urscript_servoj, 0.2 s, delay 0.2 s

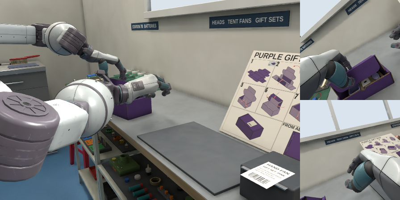R joints 75 60 -68 121 -22 -55 141, 778 -191 122, 72 51 -47, 69 -58 42, 24, tips 21 36 153, 29 80 155, 6 80 154. L joints 115 36 -93 124 35 -95 98, 691 36 132, 20 4 -98, -96 -18 -20, 36, tips 23 -42 154, 30 -98 155, 6 -99 155. Torso joints 392. Base. Camera 283 -1086 368, 44 86 -26, 88 -47 -6
servoj([1.3067, 1.0396, -1.1785, 2.1183, -0.3886, -0.9545, 2.4656]) # right
rq_move(204) # right
set_thumb([0.021, 0.036, 0.153]) # right
set_index([0.029, 0.080, 0.155]) # right
set_middle([0.006, 0.080, 0.154]) # right
servoj([2.0020, 0.6337, -1.6189, 2.1717, 0.6056, -1.6658, 1.7078]) # left
rq_move(178) # left
set_thumb([0.023, -0.042, 0.154]) # left
set_index([0.030, -0.098, 0.155]) # left
set_middle([0.006, -0.099, 0.155]) # left
set_torso([0.392])
set_base([0.000, 0.000, 0.0000])

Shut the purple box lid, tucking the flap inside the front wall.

servoj([1.3059, 1.0382, -1.1794, 2.1163, -0.3892, -0.9542, 2.4657]) # right
rq_move(203) # right
set_thumb([0.021, 0.035, 0.154]) # right
set_index([0.030, 0.081, 0.155]) # right
set_middle([0.006, 0.080, 0.155]) # right
servoj([1.9713, 0.6113, -1.7024, 2.2189, 0.3986, -1.7309, 1.7865]) # left
rq_move(210) # left
set_thumb([0.024, -0.048, 0.153]) # left
set_index([0.030, -0.096, 0.155]) # left
set_middle([0.006, -0.096, 0.155]) # left
set_base([0.000, 0.000, 0.0003])
